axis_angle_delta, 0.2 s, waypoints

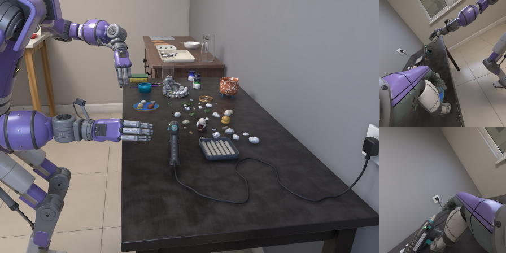R 447 -290 103, 91 33 -26, 41 -85 34, 80, tips 15 -1 125, 22 94 125, 5 94 126, -12 95 121. L 376 236 94, 0 0 -100, -25 97 0, 33, tips 15 -23 124, 23 -71 125, 7 -71 125, -10 -40 66. Base. Camera 425 -1217 506, 16 91 -39, 99 -16 3

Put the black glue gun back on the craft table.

done
